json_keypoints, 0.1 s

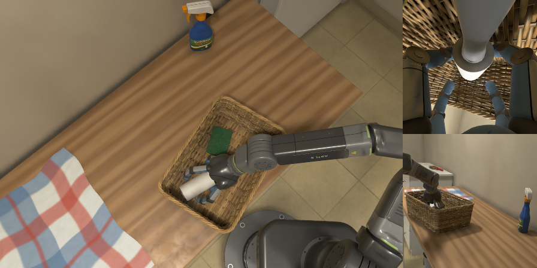R 243 372 55, -20 60 -78, -97 1 26, 76, tips 0 -39 146, 47 3 148, 0 53 147, -52 0 146. Camera 82 369 1048, 30 1 -95, 4 -100 0
{"arm": {"points": [267.5, 300.0, 147.6, 289.6, 371.3, 42.1, 197.3, 372.6, 67.1], "thumb": [0.0, -38.7, 145.9], "index": [46.6, 2.8, 148.4], "middle": [0.0, 52.9, 146.5], "ring": [-52.5, 0.0, 146.4]}}

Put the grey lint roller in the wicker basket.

{"arm": {"points": [267.2, 300.4, 146.7, 287.7, 371.4, 41.5, 198.8, 372.8, 65.4], "thumb": [0.0, -35.4, 145.1], "index": [40.2, -0.2, 147.5], "middle": [0.0, 52.6, 146.9], "ring": [-52.8, 0.0, 146.4]}}
